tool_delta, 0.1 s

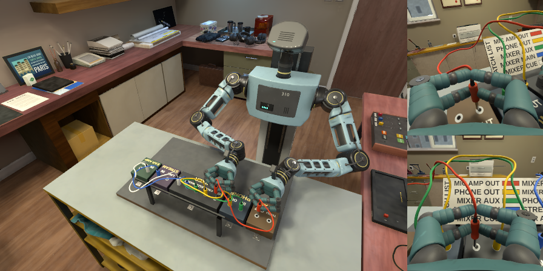R 10 641 520, -48 3 -88, -88 -1 48, 0, tips 19 -7 107, 19 9 108, -19 11 107, -19 -12 107. L 147 644 449, -69 3 -73, -71 16 68, 0, tips 19 0 106, 19 -12 106, -19 -13 110, -19 10 108. Base. Camera 777, -3 61 79, 100 4 0

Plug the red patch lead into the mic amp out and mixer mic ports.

R495503502500500500500t500512489i500480482m500481483r500519483 L497503501t500491492i500514488m500524478r500479482 B500500500
